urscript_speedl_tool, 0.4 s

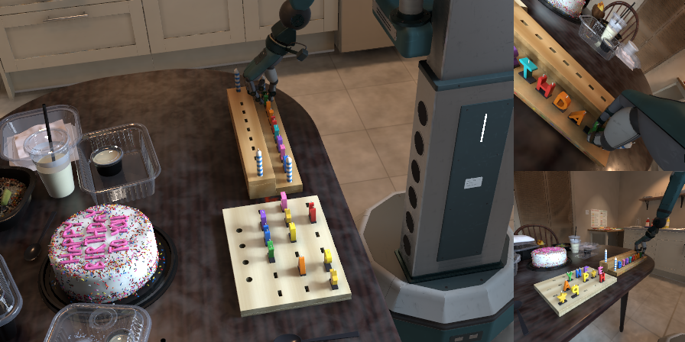R -35 970 1476, 12 99 3, -98 12 -15, 2, tips 15 33 125, 16 56 125, 6 44 72. Base. Camera 1016, -4 63 77, 100 6 0

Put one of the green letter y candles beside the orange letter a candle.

speedl(in_tool([0.000, 0.000, 0.000, 0.00, 0.00, 0.00]), a=5)
rq_move(232)
set_thumb([-0.001, -0.020, 0.001])
set_index([-0.002, 0.019, 0.001])
set_middle([0.000, 0.000, 0.000])
set_base([0.000, 0.000, 0.000])
